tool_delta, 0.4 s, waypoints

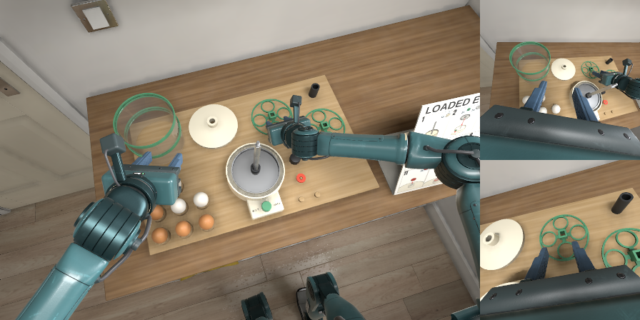R 100 740 406, -20 73 65, 96 0 29, 46. L -159 496 193, 6 70 72, 100 -1 -7, 50. Base. Camera 1682, -2 93 36, 100 2 0

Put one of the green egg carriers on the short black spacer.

R530508549501509500500 L500500500
